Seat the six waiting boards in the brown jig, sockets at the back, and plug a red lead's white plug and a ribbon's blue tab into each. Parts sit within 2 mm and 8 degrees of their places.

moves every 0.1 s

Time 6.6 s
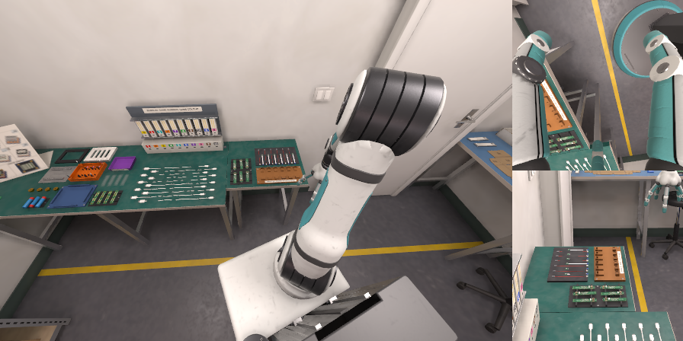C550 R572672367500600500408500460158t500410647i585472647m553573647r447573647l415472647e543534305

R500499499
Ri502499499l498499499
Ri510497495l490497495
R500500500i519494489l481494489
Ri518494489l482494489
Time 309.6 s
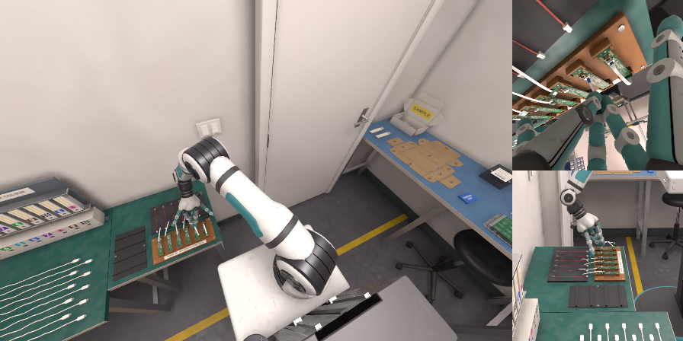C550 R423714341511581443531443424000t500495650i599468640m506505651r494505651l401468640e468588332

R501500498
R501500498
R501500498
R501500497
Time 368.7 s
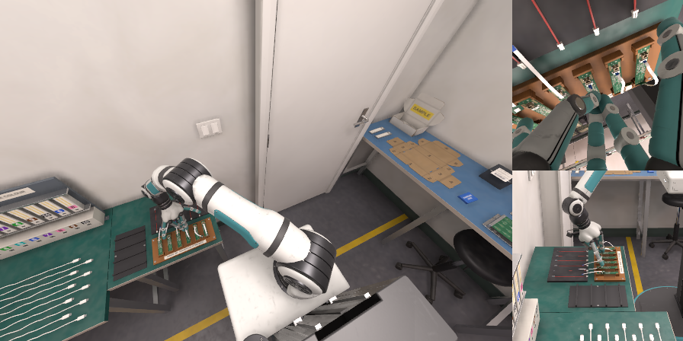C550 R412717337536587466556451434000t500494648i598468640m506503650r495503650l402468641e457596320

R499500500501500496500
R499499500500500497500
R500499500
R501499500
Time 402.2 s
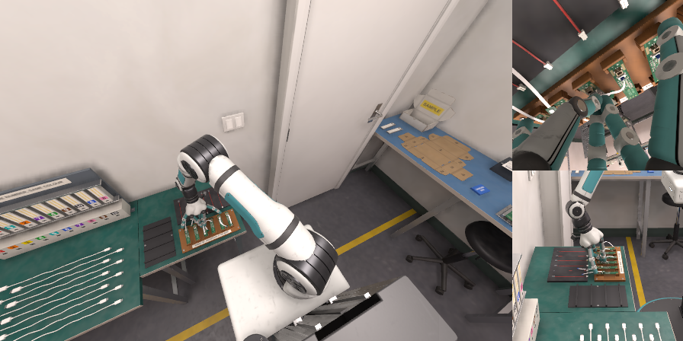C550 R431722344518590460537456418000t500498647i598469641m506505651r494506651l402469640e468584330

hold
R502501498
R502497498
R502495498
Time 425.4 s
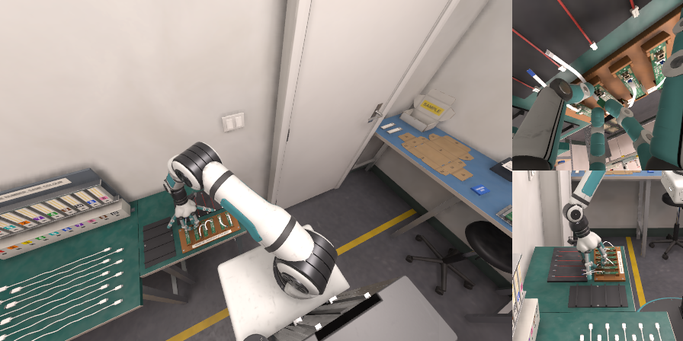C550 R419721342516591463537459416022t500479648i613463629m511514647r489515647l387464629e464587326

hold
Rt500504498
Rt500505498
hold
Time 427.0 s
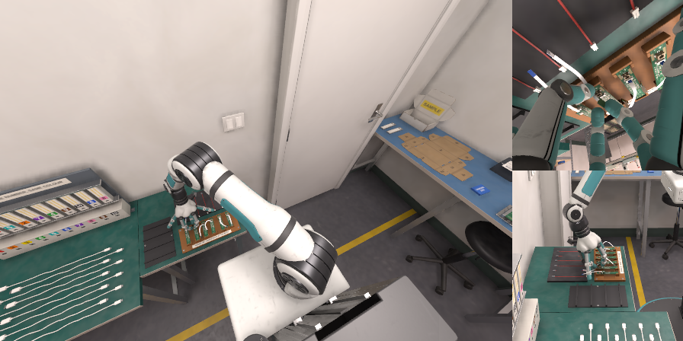C550 R420721342516592463537460416021t500481647i613463629m511514647r489515647l387464629e464587326

hold
R504500497t500508496
Rt500508496
hold
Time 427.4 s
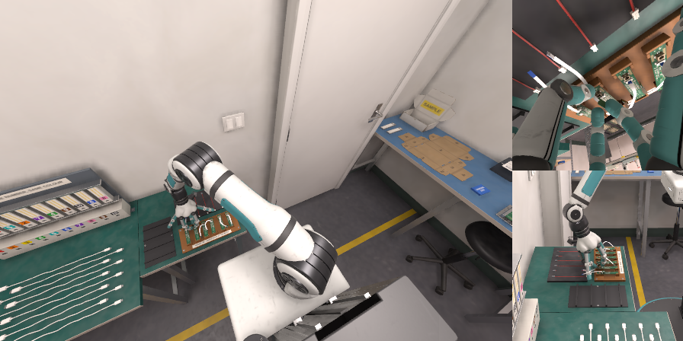C550 R420722342516592463537460416020t500481647i613463629m511514647r489515647l387464629e464587326

hold
R503499498
Rt500509496
R503500499
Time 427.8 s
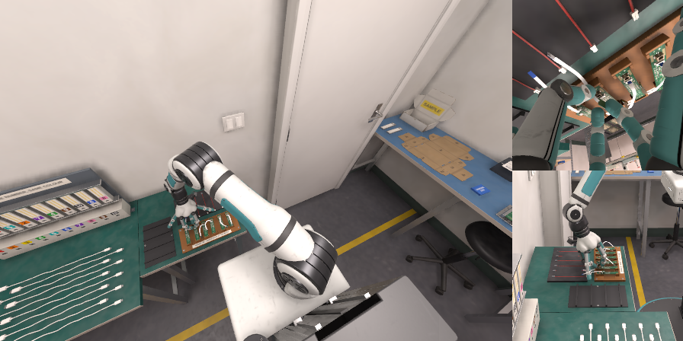C550 R420722343516592463537460416020t500482646i613463629m511514647r489515647l387464629e464587326

R502500499
R501499500t500502499
R502499501t500499500
R503499501t500497501m500500499
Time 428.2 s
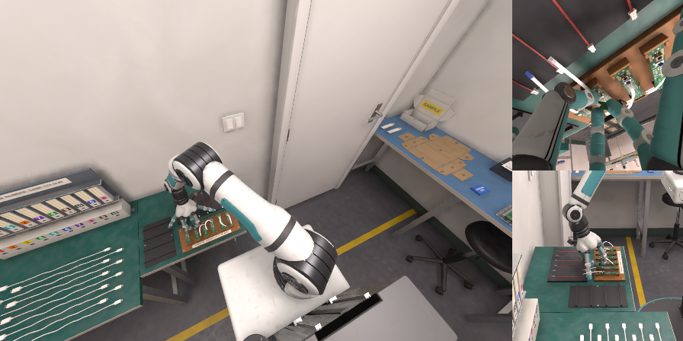C550 R420722343517591463537459417015t500489643i613463629m511515647r489515647l387464629e464588327

Rt500496502
Rt500496502
Rt500496502
hold
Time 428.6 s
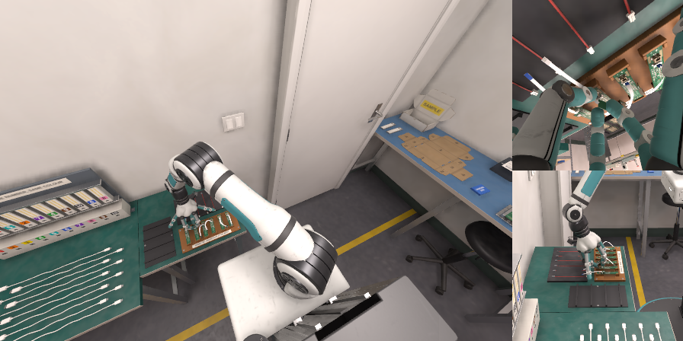C550 R420722343517591462537459417018t500485645i613463629m511515646r489515647l387464629e464588327

Rt500497502
Rt500496502
hold
hold
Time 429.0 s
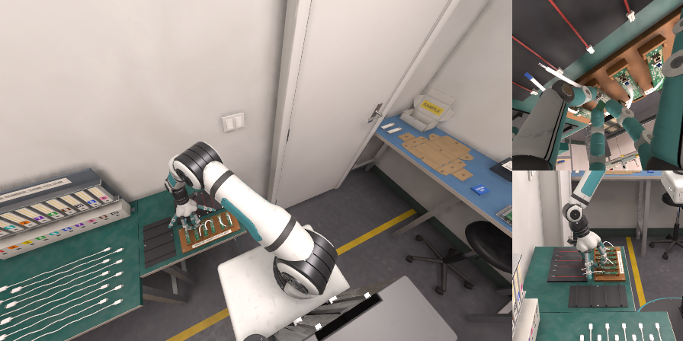C550 R420722343517591462537459417019t500484646i613463629m511515646r489515647l387464629e464588327

Rt500495502
hold
hold
Rt500494502
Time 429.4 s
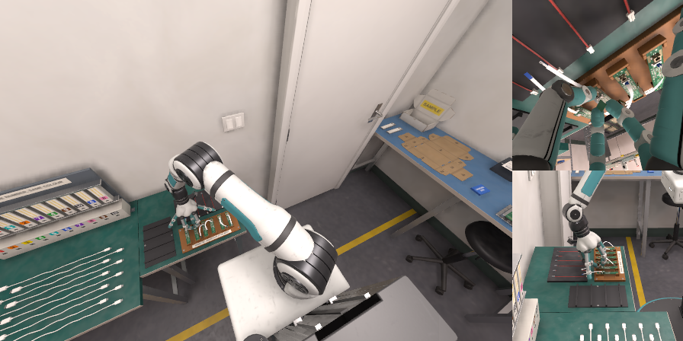C550 R420722343517591462537459417019t500484646i613463629m511515646r489515647l387464629e464588327

hold
hold
Rt500494503
hold
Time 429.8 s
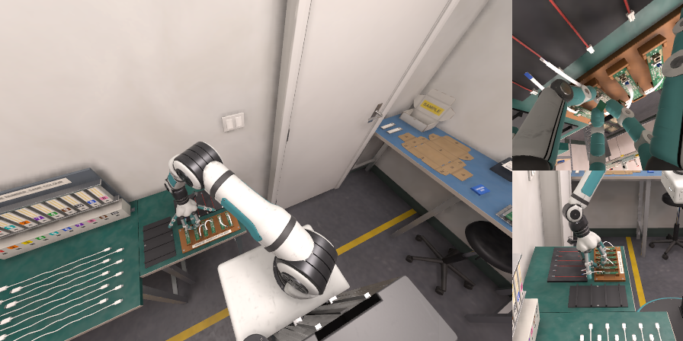C550 R420722343517591462537459417019t500483646i613463629m511515646r489515647l387464629e464588327

Rt500493503
Rt500493503
hold
hold
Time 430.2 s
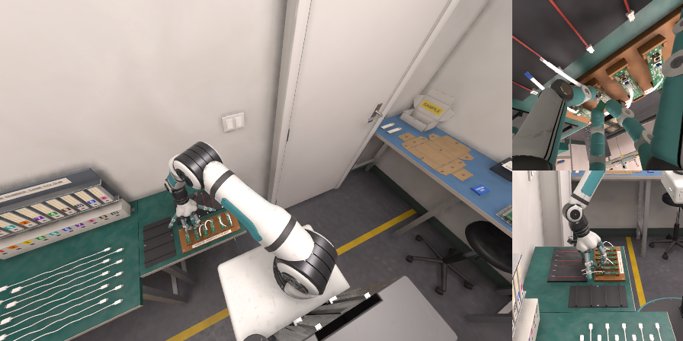C550 R420722343517591462537459417019t500483646i613463629m511515646r489515647l387464629e464587327

Rt500492504
hold
hold
hold
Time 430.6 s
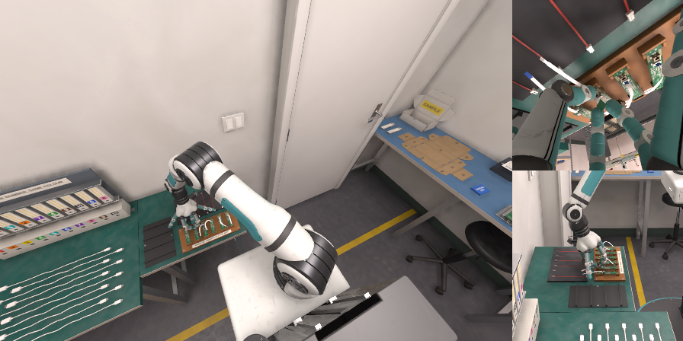C550 R420721343517591462537459417020t500483646i613463629m511515646r489515647l387464629e464587327

Rt500491503
hold
hold
hold
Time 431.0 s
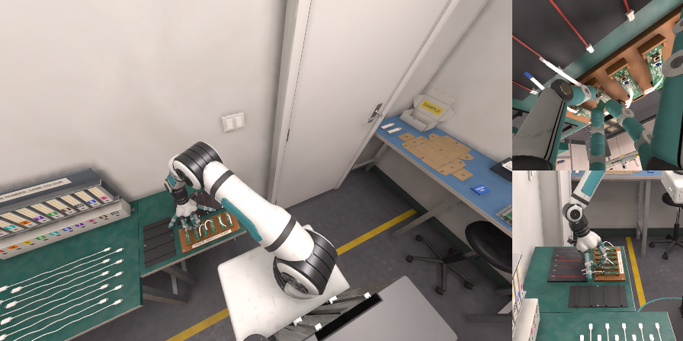C550 R420721343517591462537459417020t500483646i613463629m511515646r489515647l387464629e464587327

Rt500491504
hold
hold
R501501500498500499500
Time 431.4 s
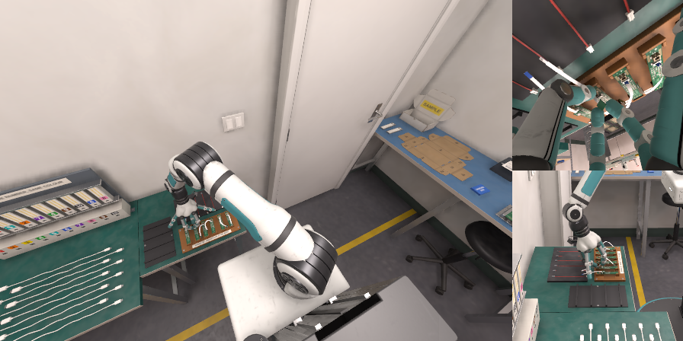C550 R420721343517591462537459417020t500483646i613463629m511515646r489515647l387464629e464587327

R501500501495500498500t500490504
R501500501493500497500
R501501501493500497500
R501501501493500497500
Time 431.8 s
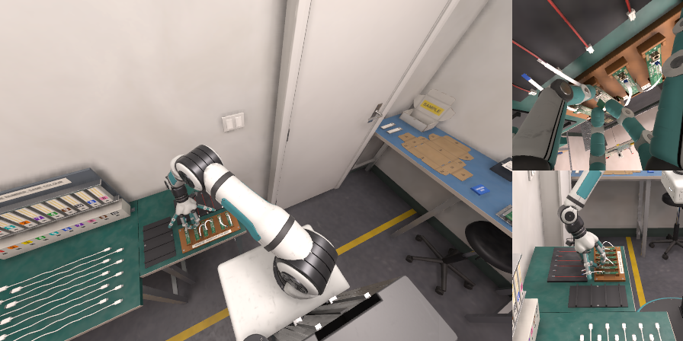C550 R420721343520587455536451420020t500482646i613463629m511515646r489515647l387464629e464593329

R501501501492500497500
R501501500494500497500
hold
hold
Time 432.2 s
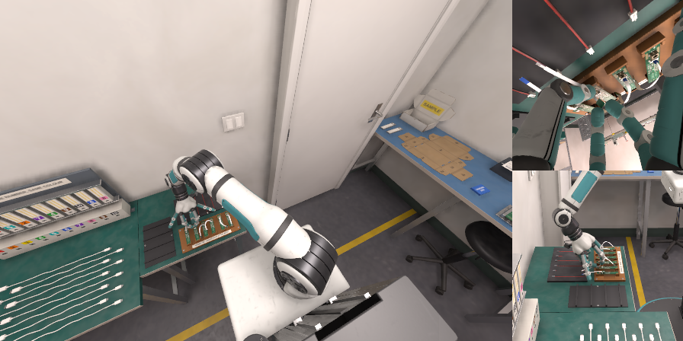C550 R420721344524582448533443425020t500482647i613463629m511515646r489515647l387464629e463598331

hold
hold
hold
hold
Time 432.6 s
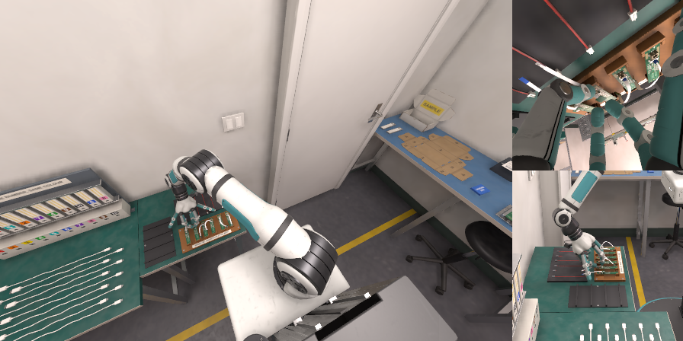C550 R420721344524582448533443425021t500482647i613463629m511515646r489515647l387464629e463598331

Rt500492504
hold
hold
Rt500492503
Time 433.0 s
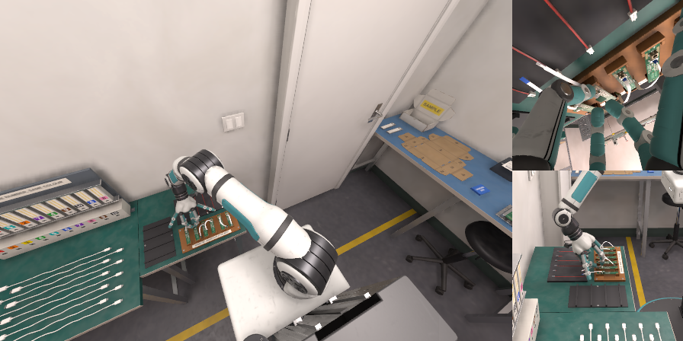C550 R420721344524582448533443425020t500482647i613463629m511515646r489515647l387464629e463598331

hold
hold
R502500499t500493503
R502499499
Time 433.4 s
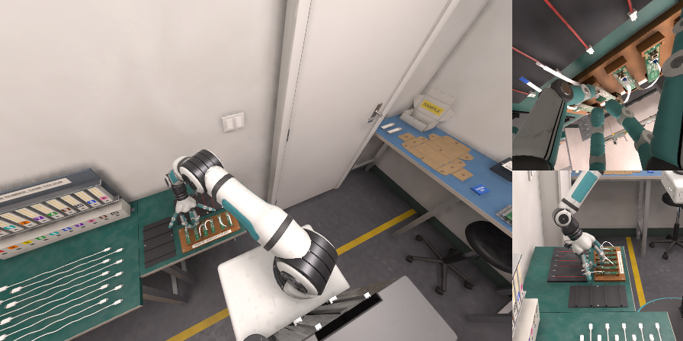C550 R420721344524582448533443425021t500481647i613463629m511515646r489515647l387464629e463598331

R502498499
R502497500t500494502
R501494500504500502500t500495501
R501491499510500505500t500497501
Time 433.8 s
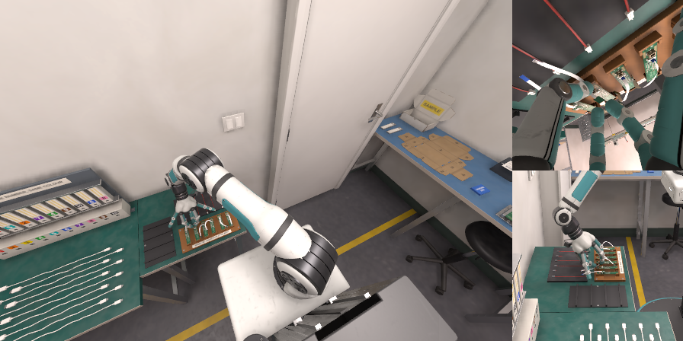C550 R420719344523583450534445424024t500476649i613463629m511515646r489515647l387464629e464596330

R499490502518499509500t500503499
R496494507525498511500t500506498
R494498511529497513500
R494500512529496514500
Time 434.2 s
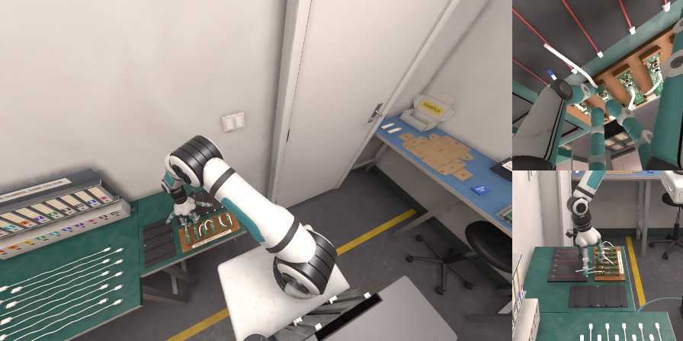C550 R418718347511597477541474413022t500480648i613463629m511515646r489515647l387464629e466578322

R495500509523497512500
R496500506516498508500
R497500506513498507500
R498500506512498507500
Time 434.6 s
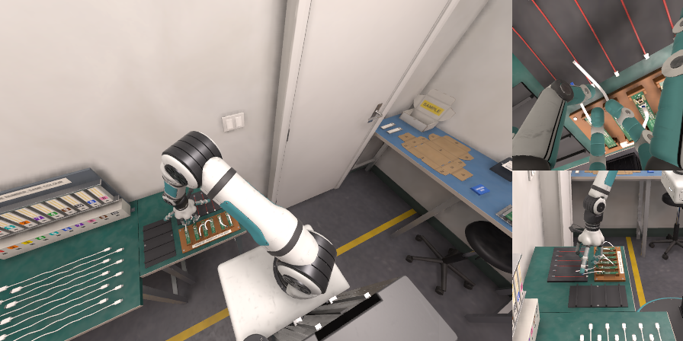C550 R415718352495599510547512412021t500481647i613463629m511515646r489515647l387464629e467571317

R498500504512499506500
R499500501507499504500
hold
hold
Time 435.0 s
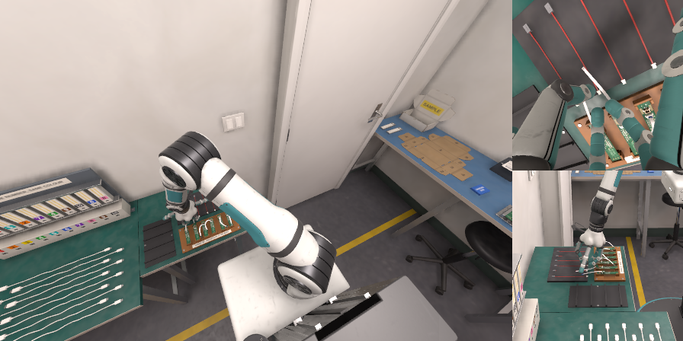C550 R414719354488597520547524415021t500481647i613463629m511515646r489515647l387464629e467570315

hold
R503505500501503500500
R505512501501506500500
R505515501501507501500
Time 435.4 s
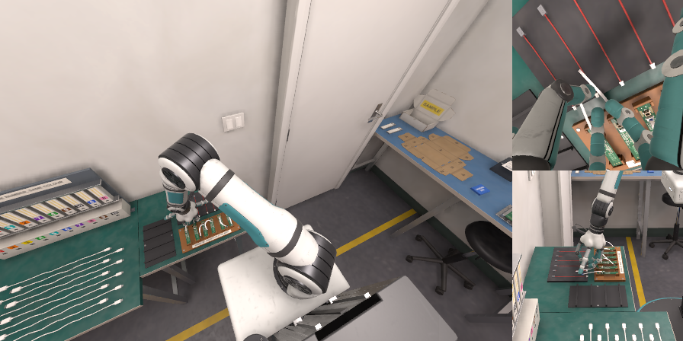C550 R415721354489597522543524413021t500481647i613463629m511515646r489515647l387464629e466572315

R504513501501506501500
R504509499501503500500
R502505499
R502504499
